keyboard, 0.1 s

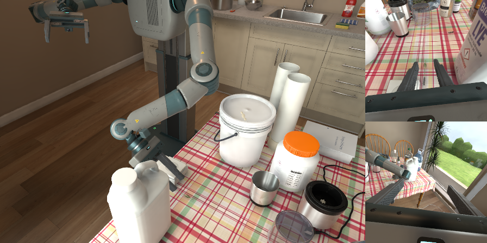R -445 311 960, 27 27 -92, -94 -13 -32, 128. L -20 671 557, 71 60 -38, -45 -3 -89, 45. Camera 736, 0 59 80, 100 0 0

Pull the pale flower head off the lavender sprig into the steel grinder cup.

L> f1
